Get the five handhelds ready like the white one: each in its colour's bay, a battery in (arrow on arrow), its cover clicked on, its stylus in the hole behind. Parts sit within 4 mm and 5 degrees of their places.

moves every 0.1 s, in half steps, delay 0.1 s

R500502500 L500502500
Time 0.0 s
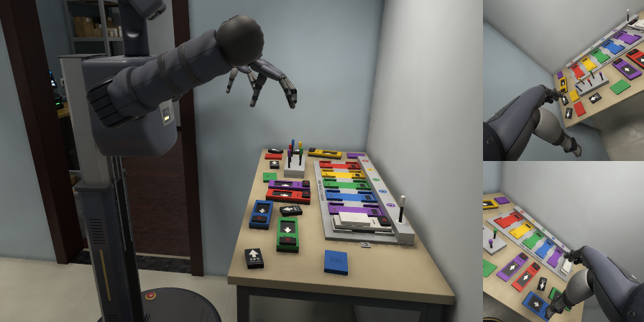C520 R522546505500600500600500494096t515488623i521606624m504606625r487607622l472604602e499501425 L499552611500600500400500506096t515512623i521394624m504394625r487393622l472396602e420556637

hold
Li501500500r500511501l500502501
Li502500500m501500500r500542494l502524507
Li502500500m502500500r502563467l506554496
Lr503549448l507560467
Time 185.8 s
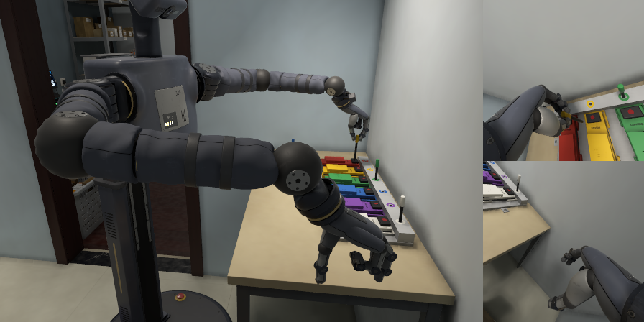C520 R543590364500600500599500513079t515500625i524593626m506594626r490540566l479539560e441535363 L613591564499600499403499478006t515463624i523441625m506444625r491460563l479461557e521542602

L544498479501492498500
L520500491
L508500498
hold
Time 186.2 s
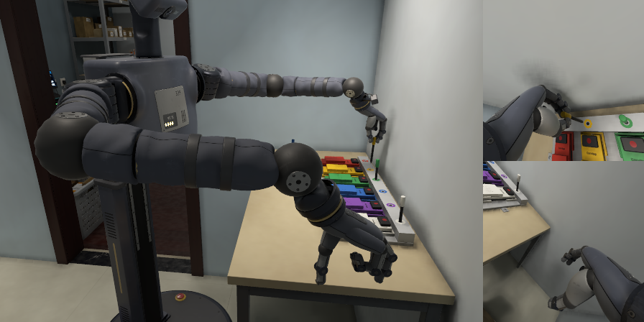C520 R543590363500600500599500513079t515500625i524593626m506594626r490540566l479539560e441535363 L624591558499600500404499472006t515463624i523441625m507444625r491460563l479461557e530545592

hold
hold
L493510498
L488518495
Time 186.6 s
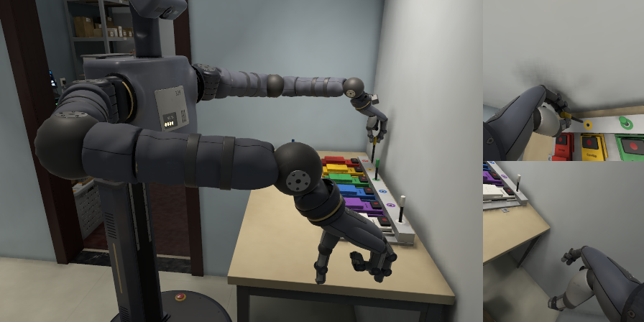C520 R543590363500600500599500513079t515500625i524593626m506594626r490540566l479539560e441535363 L624591557500600500404500472006t515463624i523441625m507444625r491460563l479461557e530545592

L491522496
L496524499
L500524500
L500524500
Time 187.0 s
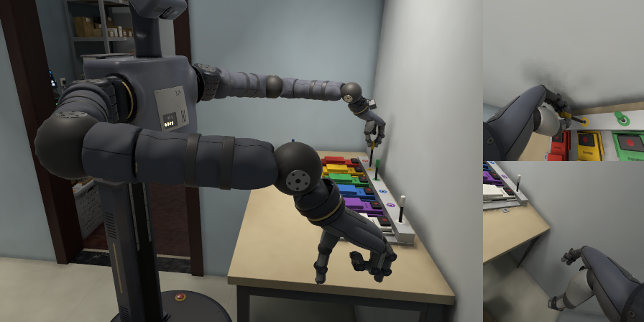C520 R543590363500600500599500513079t515500625i524593626m506594626r490540566l479539560e441535363 L623596557500600500404500472006t515463624i523441625m507444625r491460563l479461557e529546592

L500522500
L500518500
hold
hold
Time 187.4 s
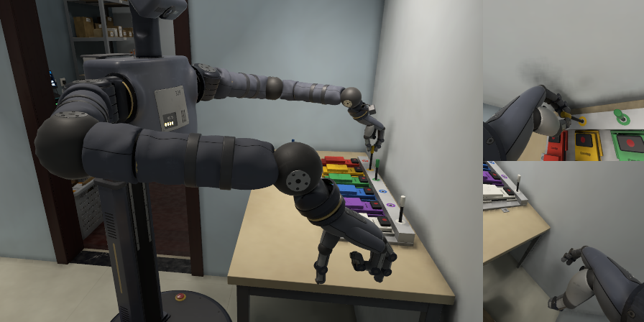C520 R543590363500600500599500513079t515500625i524593626m506594626r490540566l479539560e441535363 L623599557500600500404500472006t515463624i523441625m507444625r491460563l479461557e529547592

hold
L500506498
L501512496
L503518495
L503520495
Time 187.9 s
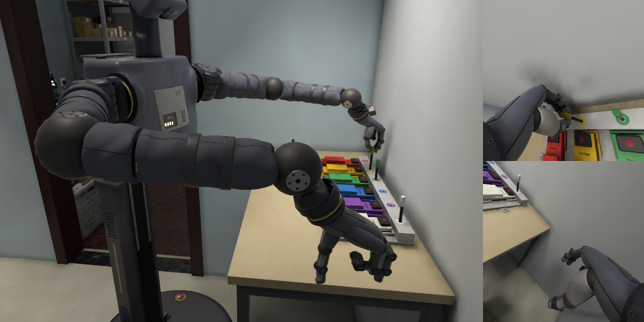C520 R543590363500600500599500513079t515500625i524593626m506594626r490540566l479539560e441535363 L623600556500600500404500472006t515463624i523441625m507444625r491460563l479461557e530548591

L503518495
L501514496
hold
L500504498
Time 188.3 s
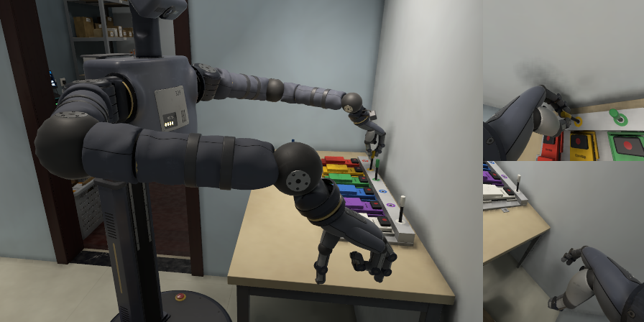C520 R543590363500600500599500513079t515500625i524593626m506594626r490540566l479539560e441535363 L623604555500600500404500472006t515463624i523441625m506444625r491460563l479461557e530549590

hold
hold
Lt500498500l500500499
Lt500499500i500501500m500501500l500500499
Lt500501500i500499500m500499500l500500501
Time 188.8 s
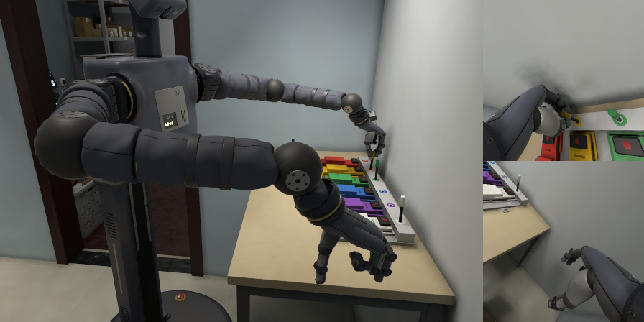C520 R543590363500600500599500513079t515500625i524593626m506594626r490540566l479539560e441535363 L623604555500600500404500472006t515463624i523441625m506444625r491460563l479460557e530549590

Lt500502500i500498500m500497500l500500501
Lt500503500i500496500m500496500
Lt500504500i500495500m500495500
Lt500510500i500491500m500490500r500500502l500500501
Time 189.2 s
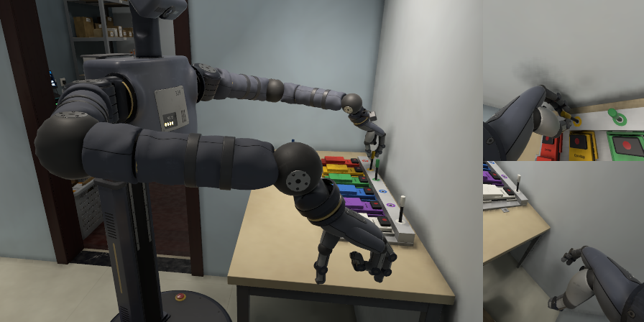C520 R543590363500600500599500513079t515500625i524593626m506594626r490540566l479539560e441535363 L623604555500600500404500472012t514466624i523438625m506440625r491460563l479460558e530549590

Li500493500m500491500
Li500496500l500500501
Lr500500501l500500501
hold
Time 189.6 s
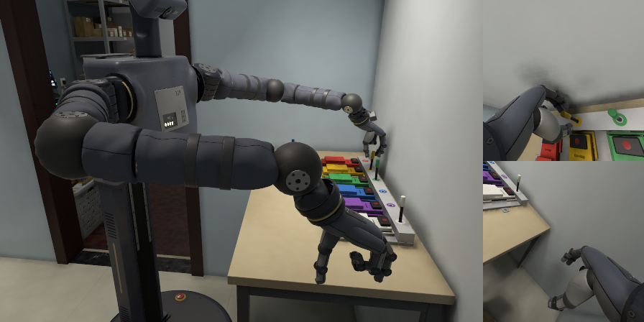C520 R543590363500600500599500513079t515500625i524593626m506594626r490540566l479539560e441535363 L623604555500600500404500472030t514475624i524431625m507431625r491460565l478461559e530549590

hold
L500500500
L500492500
L500478500
L498456500
L494440501
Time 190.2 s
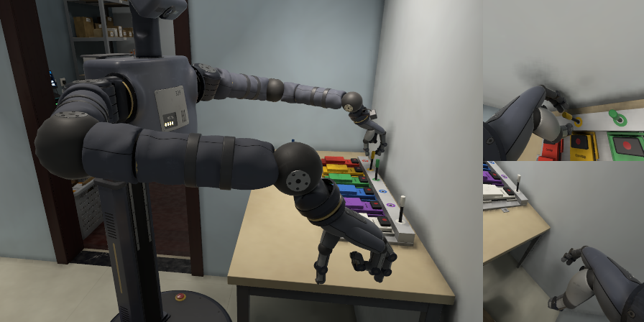C520 R543590363500600500599500513079t515500625i524593626m506594626r490540566l479539560e441535363 L624602555500600500404500472030t514475624i524431625m507431625r491460565l478461559e530549590

L480448509500502500500
L459468516500506500500
L430488527500508500500
L406498537500512500500
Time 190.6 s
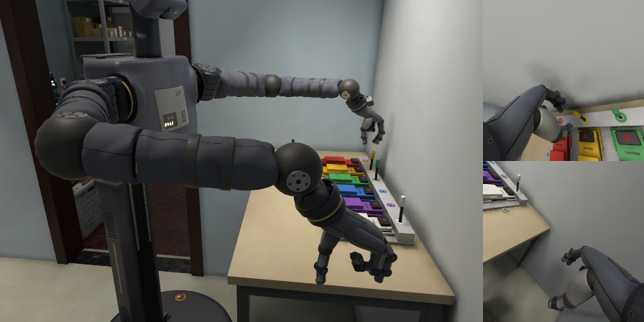C520 R543590363500600500599500513079t515500625i524593626m506594626r490540566l479539560e441535363 L617591557500600500403501475030t514475624i524431625m507431625r491460565l478461559e523544599

L389500543500516500500
L379500545498516500500
L373502547499516502500
L373504547499516502500e383432551
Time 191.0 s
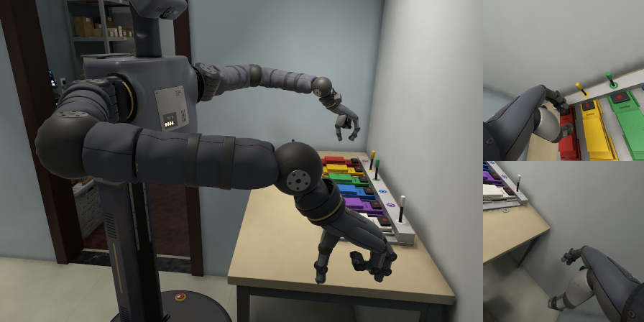C520 R543590364500600500599500513079t515500625i524593626m506594626r490540566l479539560e441535363 L596591566501600500401501484030t514475624i524431625m507431625r491460565l478461559e508535612

L375504546499518502500e377436537
L377502546499518502500e374436524
L381502545500516502500e375438511
L392502540500514502500
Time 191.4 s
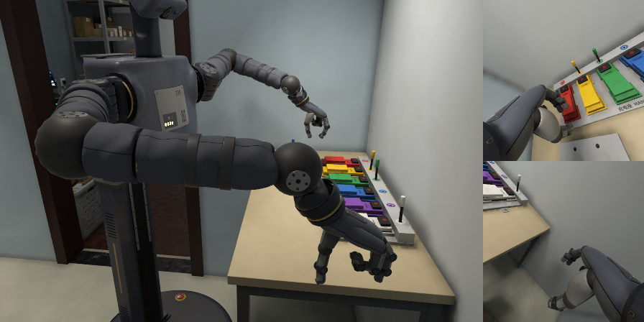C520 R543590364500600500599500513079t515500625i524593626m506594626r490540566l479539560e441535363 L566591577501600500400501498030t514475624i524431625m507431625r491460565l478461559e474517621

L417504530498510500500
L443508522498508500500
L470522511
L489534505500502502500
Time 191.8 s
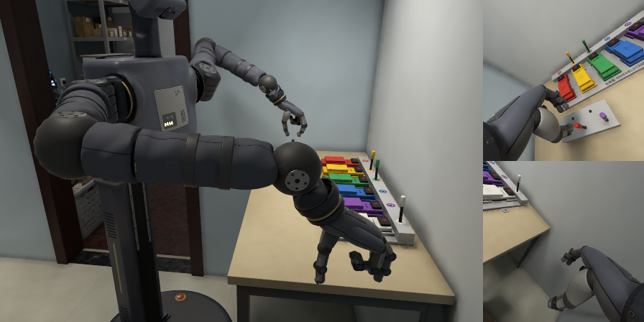C520 R543590363500600500599500513079t515500625i524593626m506594626r490540566l479539560e441535363 L550591583501600500400501505030t514475624i524431625m507431625r491460565l478461559e461510619

L499530502
L500520502
L500510500
hold
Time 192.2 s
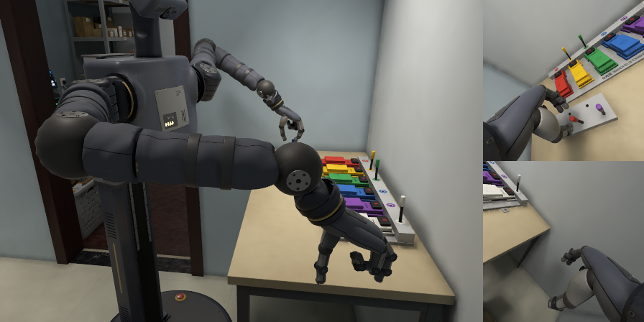C520 R543590364500600500599500513079t515500625i524593626m506594626r490540566l479539560e441535363 L549597583500600500400500506030t514475624i524431625m507431625r491460565l478461559e461512620

hold
hold
L502512500t501494500i500505500m500505500
L502520500
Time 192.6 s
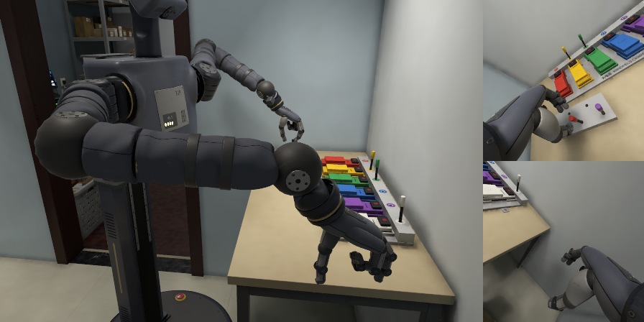C520 R543590363500600500599500513079t515500625i524593626m506594626r490540566l479539560e441535363 L549597583500600500400500506029t514475624i524431625m507431625r491460565l478461559e462512620

L502528500i500505500m500505500
L500536500t500496500i500505500m500505500
L500532500t500496500i500505500m500505500
L500524500t500496500i500506500m500505500
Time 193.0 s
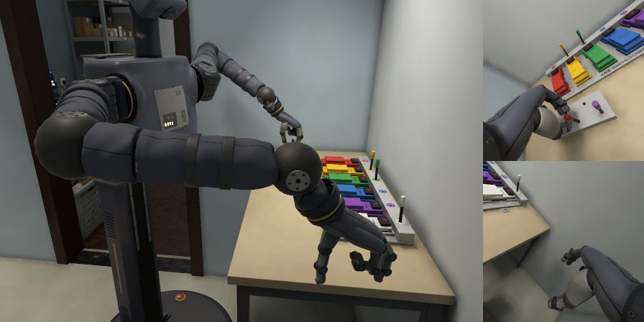C520 R543590363500600500599500513079t515500625i524593626m506594626r490540566l479539560e441535363 L549604583500600500400500506014t515468624i524439626m507439625r491460565l478461559e464516621

Lt500496500i500506500m500505500
L500504500t500496500i500506500m500505500
Lt500495500i500506500m500505500
Lt500498499i500502499m500501499
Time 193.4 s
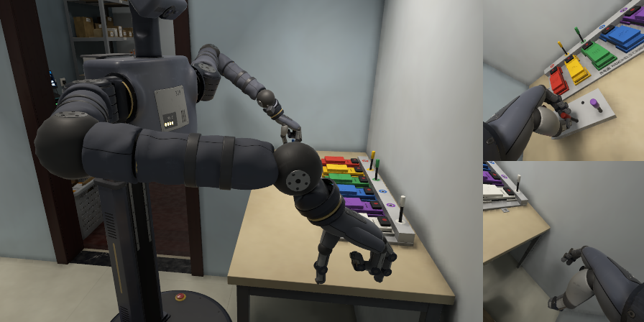C520 R543590363500600500599500513079t515500625i524593626m506594626r490540566l479539560e441535363 L549605583500600500400500506006t515465625i524445626m507444626r491460565l478461559e465517621

Lt500496499r499500499l500500499
Lr499499498l501500498
Lt500496499
Lt500497499m500502500
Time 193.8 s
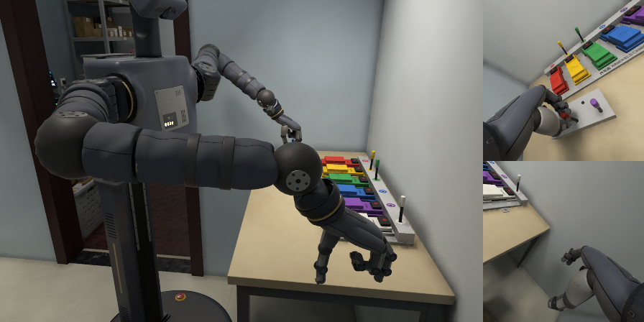C520 R543590363500600500599500513079t515500625i524593626m506594626r490540566l479539560e441535363 L549606583500600500400500506006t515464625i524444626m507443625r490459564l479460558e465517621

L500500500
L500492500
L500478500
L498452500e482476492
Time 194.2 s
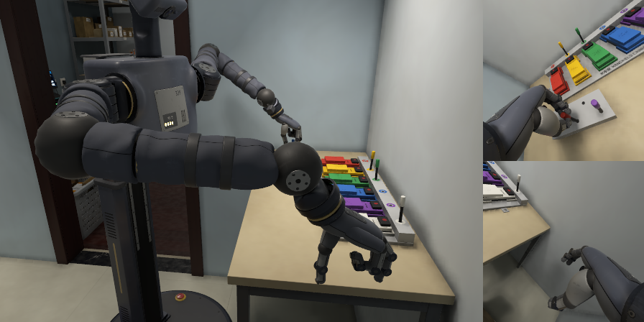C520 R543590364500600500599500513079t515500625i524593626m506594626r490540566l479539560e441535363 L549603583500600500400500506006t515464625i524444626m507443626r490459564l479460557e464515621

L500434500e475466490
L504444499500498500500
L512466499
L537486499500496500500
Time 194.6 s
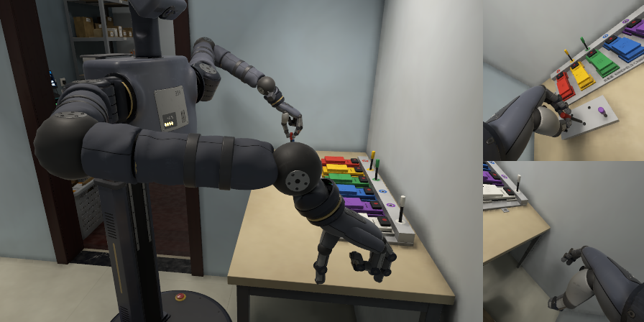C520 R543590363500600500599500513079t515500625i524593626m506594626r490540566l479539560e441535363 L549592583500600500400500505006t515464625i524444625m507443626r490459563l479460557e461510619

L566498501500492500500
L597502500500488500500
L621502498500484500500
L633504497500484500500
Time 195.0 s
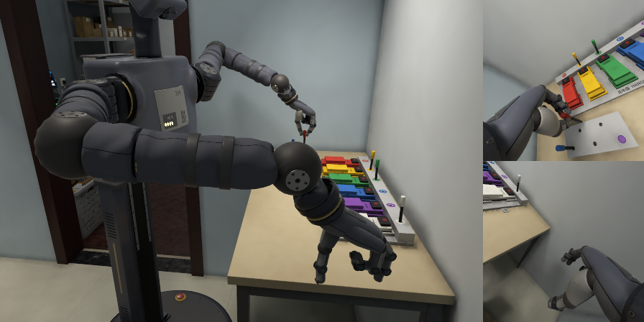C520 R543590364500600500599500513079t515500625i524593626m506594626r490540566l479539560e441535363 L566591583500600500400500498006t515464625i524444625m507443626r490459563l479460557e472514620

L637504498500482500500
L639502498501482498500
L639500498501482498500
L637500498501482498500
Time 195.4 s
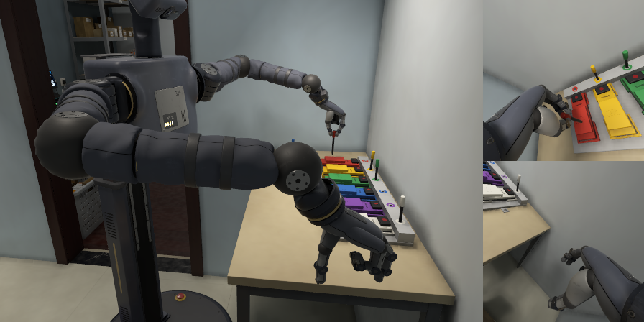C520 R543590364500600500599500513079t515500625i524593626m506594626r490540566l479539560e441535363 L600591583499600500401499484006t515464625i524444625m507443626r490459563l479460557e504532614

L631502499501482498500
L613502500502486500500t501497499m499503498r500500499l500500499e588546430
L588500500502490500500e571528434
L553496500503492497500
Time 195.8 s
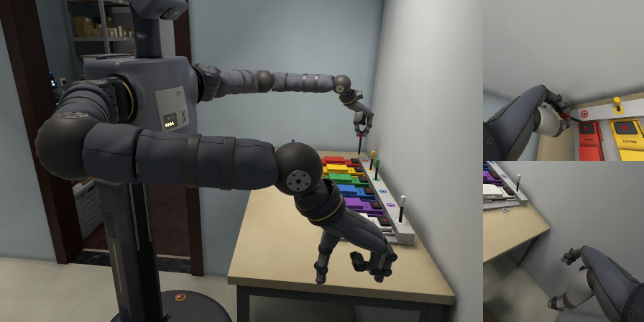C520 R544590363500600500599500513079t515500625i524593626m506594626r490540566l479539560e441535363 L625591582499600499404498473005t516464625i524444625m506444625r490459563l479460557e524543599

L523502501
L509500504m500501500
hold
hold
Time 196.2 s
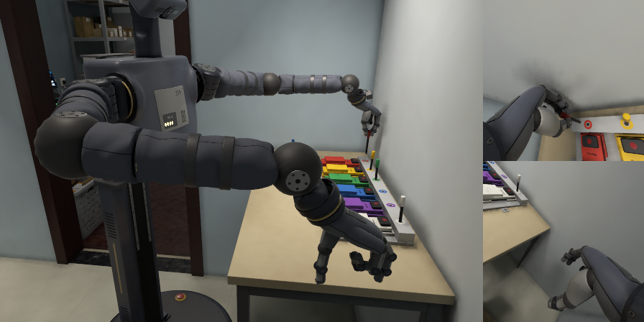C520 R543590363500600500599500513079t515500625i524593626m506594626r490540566l479539560e441535363 L628591582499600500404499471006t516464624i524444625m506444625r490459563l479460557e526544596

hold
hold
L494508491500500498500
L488516484499500496500
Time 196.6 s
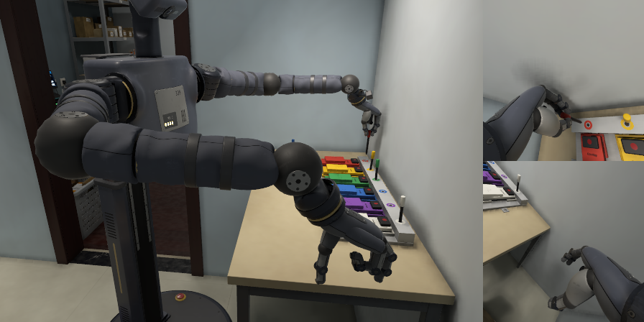C520 R543590363500600500599500513079t515500625i524593626m506594626r490540566l479539560e441535363 L628591582500600500404500471006t516464624i524444625m506443625r490459563l479460557e526544596

L491520488
L495522495
L500524498
L500524500
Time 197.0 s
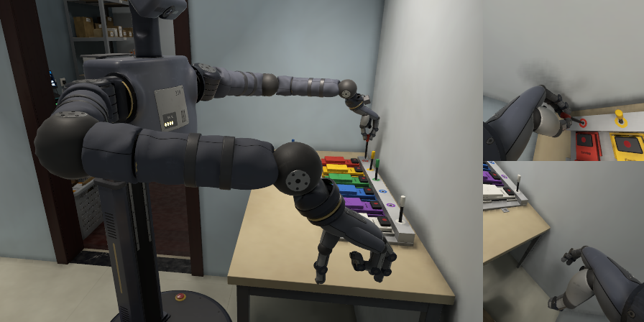C520 R543590363500600500599500513079t515500625i524593626m506594626r490540566l479539560e441535363 L626595580501600500404501471006t516464624i524444625m506443625r490459563l479460557e525545598

L500522500
L500518500
L500510500
Lt499497499
